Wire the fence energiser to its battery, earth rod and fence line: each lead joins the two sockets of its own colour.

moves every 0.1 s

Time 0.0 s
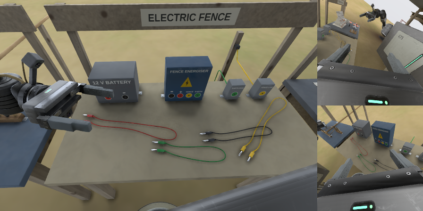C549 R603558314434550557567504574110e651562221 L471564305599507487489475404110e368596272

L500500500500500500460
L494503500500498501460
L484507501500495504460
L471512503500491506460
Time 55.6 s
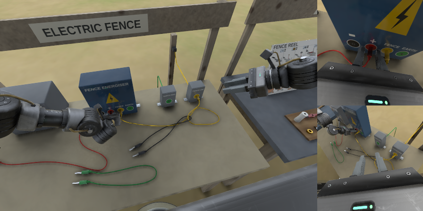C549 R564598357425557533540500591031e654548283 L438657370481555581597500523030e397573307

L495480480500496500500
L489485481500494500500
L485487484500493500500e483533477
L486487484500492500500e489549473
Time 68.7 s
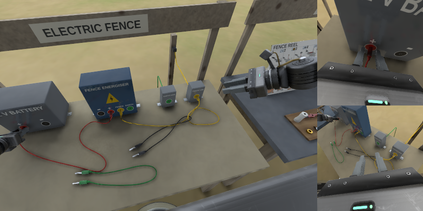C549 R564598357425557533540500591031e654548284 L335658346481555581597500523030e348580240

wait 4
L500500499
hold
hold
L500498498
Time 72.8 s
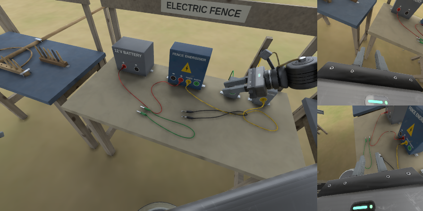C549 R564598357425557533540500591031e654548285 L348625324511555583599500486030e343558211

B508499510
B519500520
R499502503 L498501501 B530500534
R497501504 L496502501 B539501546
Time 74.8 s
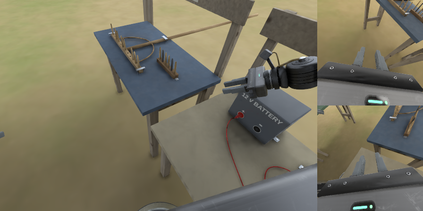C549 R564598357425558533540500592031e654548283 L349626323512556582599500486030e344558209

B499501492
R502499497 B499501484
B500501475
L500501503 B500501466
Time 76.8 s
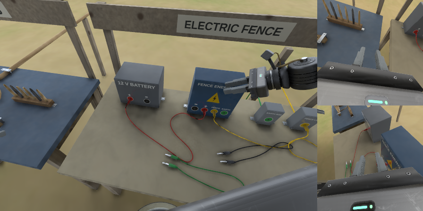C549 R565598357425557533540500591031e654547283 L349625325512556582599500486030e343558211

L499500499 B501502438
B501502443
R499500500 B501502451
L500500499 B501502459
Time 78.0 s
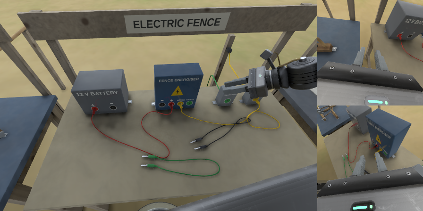C549 R564598357425557533540500591031e654548283 L349625324511556582599500486030e343558210

hold
hold
R499512497500496500500 L509494497500503500500 B500500500
R499525494500491499500 L519486494500507500500
R499539490499486499500 L530479492499512500500
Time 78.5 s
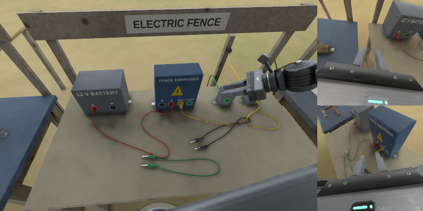C549 R564603356424558528535500594031e654551285 L353622323515556582598500482030e344557209

R499548489499482499500 L538474491499515500500
R499553488500481499500 L540472490499515500500
R499553487500481499500 L540472489499515500500
R499553486500481498500 L540472488500516500500
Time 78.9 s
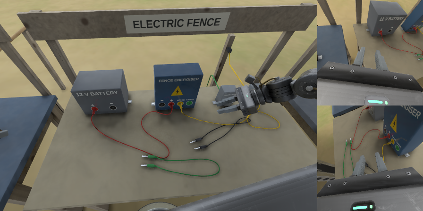C549 R563625350419559507508500600031e650568291 L369611318532557576592500461030e344553205

R499551487500481498500 L538473488500516500500
R499552488500480498500 L535476489499514500500
R499552489500480498500 L530479491499512500500
R499547491500483498500 L522484494500509500500
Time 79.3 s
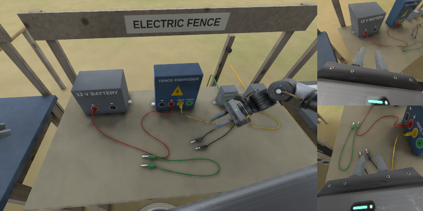C549 R563644346421560487483500599031e640583302 L382602314545557569584500445030e344552204

R500540492501486498500 L515490496500506500500
R501528494501491499500e486507514 L507495497
R500519497e493499510
R500510499e498497505 L500499499500501499500
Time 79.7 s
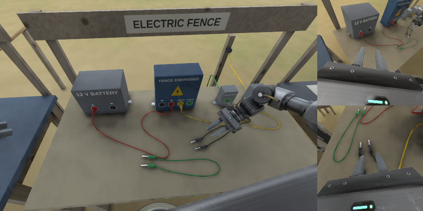C549 R563660343425561473466500594031e634588308 L387598312549557565579501439030e344552204

R501503500500500499500 L500500500
R501500500
hold
R497501499
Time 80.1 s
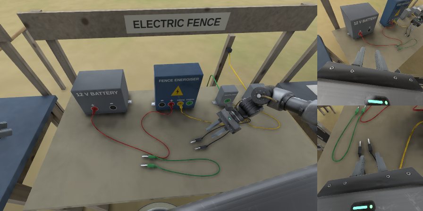C549 R563661343426562473466500594031e633587309 L387598312550557565579500439030e344552204

R485506495
R473512491 L500500500
R472515490
R479515492
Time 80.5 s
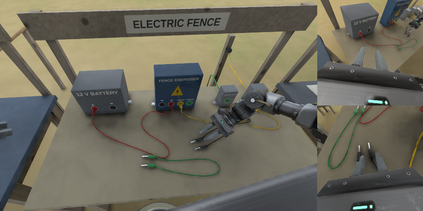C549 R554665340426562473466500594031e631592309 L387598312550557565579500439030e344552205

R487513495
R493509498
R498505499
hold
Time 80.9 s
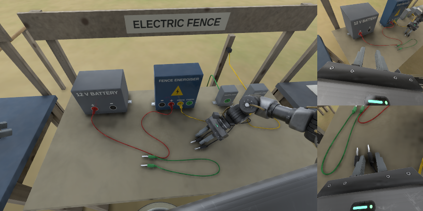C549 R551669339426562473466500594030e629595309 L387598312550557565579500439030e344552205

R500501499
hold
R500501499500500500470
hold
hold
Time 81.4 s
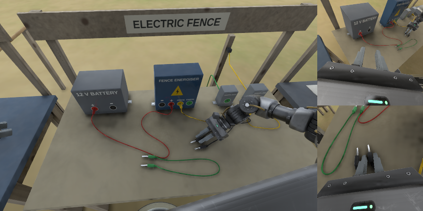C549 R551669339426562473466500594013e629595309 L387598313550557565579500439030e344552205

hold
hold
hold
hold
hold
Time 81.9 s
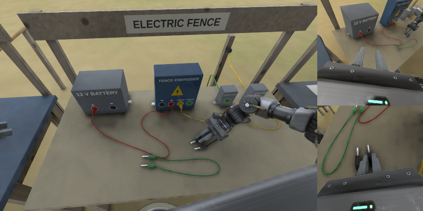C549 R551669338426561473466500594012e629595309 L387598313550557565579500439030e344552205

R498491502
R496482503500502500500
R495477505500509500500
R493477506500516500500
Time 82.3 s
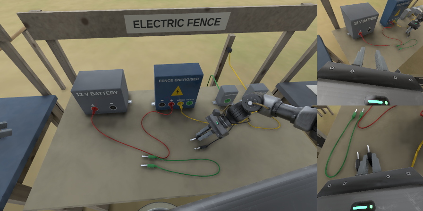C549 R549663339425562477471500596012e632592307 L387598312550557565579500439030e344552204

R492477508500519500500
R491479510500520501500
R488481513500520501500
R486484515500520501500
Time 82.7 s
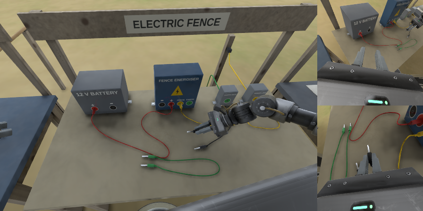C549 R546655343421562497496500600012e638590300 L387598313550557565579500439030e344552205

R486487517501520500500
R485491518501519500500
R484493519500519500500
R484496519500520500500
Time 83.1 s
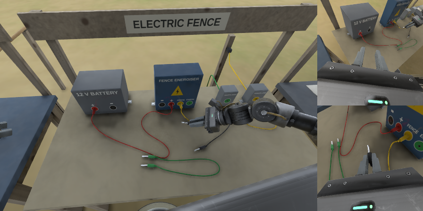C549 R539650352425562522528500596012e638592298 L387598313550557565579500439030e344552205

R484498519500520500500
R485499519500520500500
R485500519500519500500
R484500518501519500500
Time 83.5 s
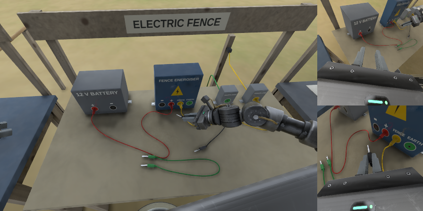C549 R532650360434562542554501584012e633600299 L387598312550557565579500439030e344552205

R483500517501520500500
R483500515500520500500
R482499513500520500500
R481499511500519499500
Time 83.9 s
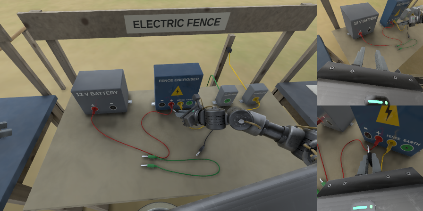C549 R526650366447562558574500568012e622611301 L387598312550557565579500439030e344552205

R480499509501520500500
R481499507501520500500
R484500502500516500500
R487500499500513500500e474512506
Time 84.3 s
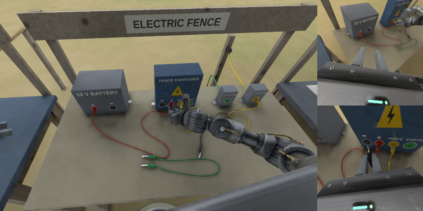C549 R517649369466562571591500542012e607623301 L387598312550557565579500439030e344552205

R489500499500511500500e480496523
R489501499500511500500
R491502500500510500500
R492504500500510499500
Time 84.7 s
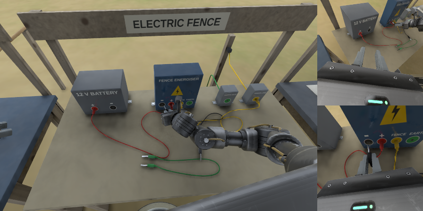C549 R512650368478562575596501528012e598618315 L387598312550557565579500439030e344552205

R492504498500510500500
R494505500500510500500
R494510501499510499500
R494515501500510499500
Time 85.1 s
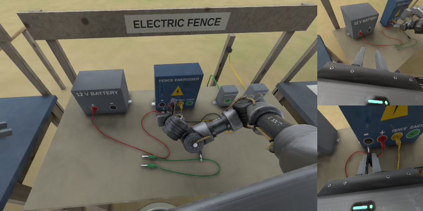C549 R509653368489562578599500514012e581602334 L387598312550557565579500439030e345552204

R496517500500507500500
R498514501
R500510500
hold
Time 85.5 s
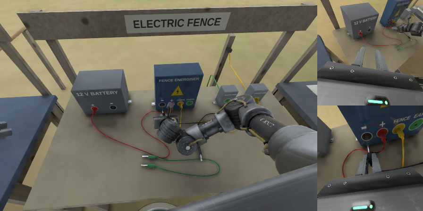C549 R508659368494562578600500508012e577605333 L387598312550557565579500439030e344552205

R500500500
hold
hold
hold
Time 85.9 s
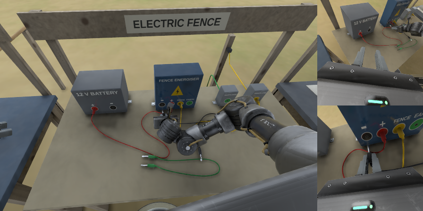C549 R508659368494562578600500508012e577606333 L387598312550557565579500439030e344552205

hold
R499499505
R498498511
R499499513
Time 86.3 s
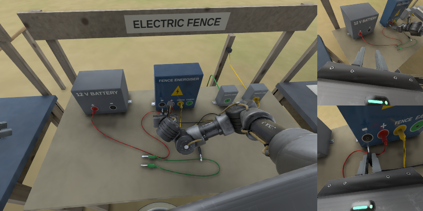C549 R507658370494562578600500508012e578610330 L387598312550557565579500439030e344552205

R500499513
R500499512
R500500511
R499500510
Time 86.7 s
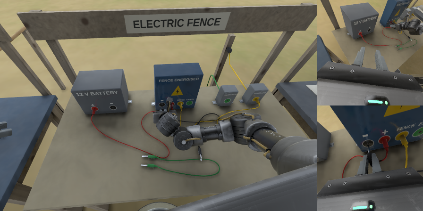C549 R507658376494562578600500508012e581617323 L387598312550557565579500439030e344552205

R499500510
hold
hold
hold
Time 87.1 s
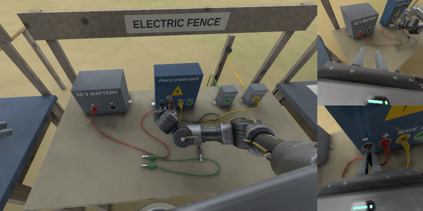C549 R507658378494562578600500508012e581619320 L387598312550557565579500439030e344552205

R499499507
R498499513
R498500515
R498500517
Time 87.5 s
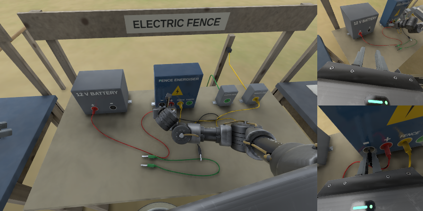C549 R506658382494562578600500508012e581622318 L387598313550557565579500439030e344552205

R499500518
R499500519
R499500515
hold
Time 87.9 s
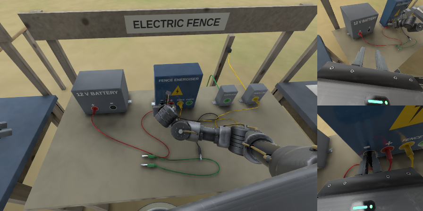C549 R506658385494563577600499508013e580624316 L387598313550557565579500439030e344552206

hold
hold
R500500505
R501500499
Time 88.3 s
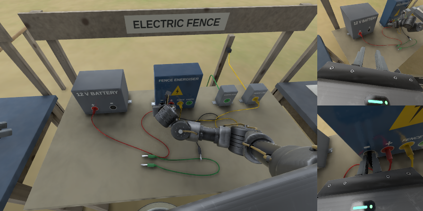C549 R506658385494563578600500508013e580624316 L387598313550557565579500439030e344552205

R500500498
hold
hold
hold
